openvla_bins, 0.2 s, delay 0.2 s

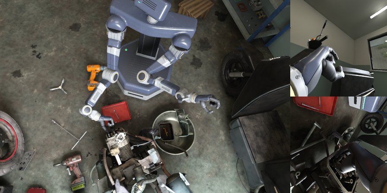R -248 241 1336, 34 93 14, 67 -35 66, 17, tips 15 31 124, 24 62 125, 6 63 125, -10 40 66, -22 39 60. L 399 82 1060, 57 77 -28, -50 59 63, 12, tips 18 -28 106, 17 -66 108, 6 -43 74, -10 -40 66, -22 -39 60. Base. Camera 1641, 11 -37 -92

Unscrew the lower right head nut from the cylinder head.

128 128 128 128 128 128 16 127 129 128 128 127 128 128 127 128 128 128 128 128 128 128 128 128 128 128 128 128 34 128 128 128 128 128 128 128 128 128 128 128 128 128 128 128 128 128 128
